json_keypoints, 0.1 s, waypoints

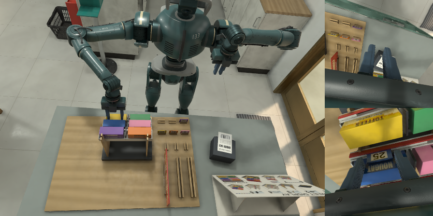R 465 -310 162, 27 2 -96, -6 100 0, 56. L 300 168 385, -1 -1 -100, -8 100 -1, 16. Base. Camera 984 -133 1086, -54 5 -84, -3 100 9
{"right": {"points": [432.6, -312.7, 277.6, 467.1, -348.1, 161.9, 462.8, -272.5, 162.3]}, "left": {"points": [300.9, 169.3, 505.3, 298.7, 186.1, 385.1, 301.7, 150.5, 385.4]}, "base": [0.0, 0.0, 0.000]}

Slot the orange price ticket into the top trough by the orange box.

{"right": {"points": [431.6, -266.2, 334.2, 465.4, -301.5, 218.3, 460.9, -225.9, 218.6]}, "left": {"points": [299.9, 169.6, 504.5, 298.7, 186.5, 384.3, 301.6, 150.9, 384.6]}, "base": [0.0, 0.1, 0.000]}
